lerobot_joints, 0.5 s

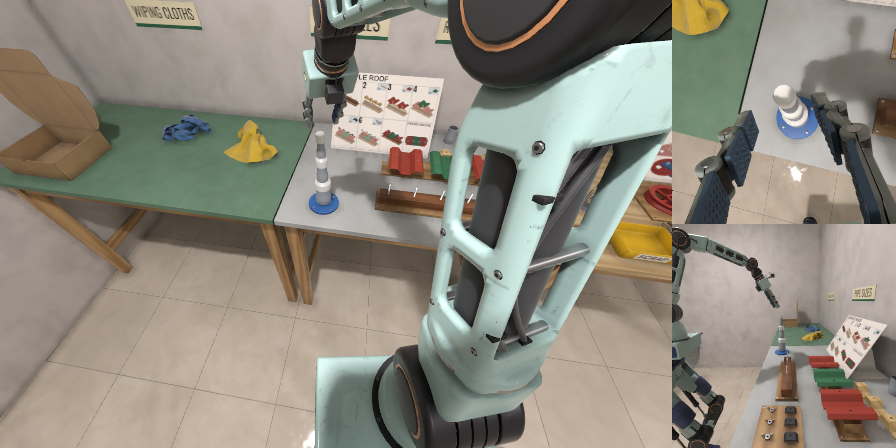R joints -7 14 9 96 -4 41 3, 610 152 353, 49 12 -86, 26 -97 0, 55. Torso joints 360. Base. Camera -4 133 691, 63 -1 -78, -2 -100 0
{"j1.pos": -7.3, "j2.pos": 13.6, "j3.pos": 8.9, "j4.pos": 95.7, "j5.pos": -4.1, "j6.pos": 40.7, "j7.pos": 3.0, "grip.pos": 40, "t1.pos": 360.2, "forward.pos": 0.0, "left.pos": 0.0, "turn_left.pos": 0.0}

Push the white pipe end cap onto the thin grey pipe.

{"j1.pos": -6.9, "j2.pos": 10.1, "j3.pos": 9.2, "j4.pos": 94.1, "j5.pos": -3.0, "j6.pos": 46.0, "j7.pos": 2.1, "grip.pos": 40, "t1.pos": 360.2, "forward.pos": -0.1, "left.pos": 0.0, "turn_left.pos": 0.0}
